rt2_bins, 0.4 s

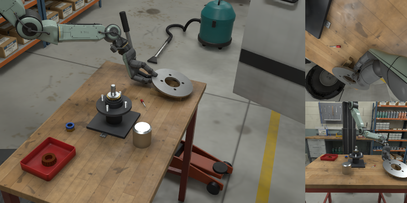R 793 44 66, 90 -40 -15, -14 5 -99, 2, tips 20 47 147, 27 67 149, 6 68 148, -16 68 143. Base. Camera 681 -1312 898, 7 81 -58, 100 -6 4

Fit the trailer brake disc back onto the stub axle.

0 131 126 141 107 81 130 255 128 129 127 127 129 128 128 128 128 128 128 128 128 128 128
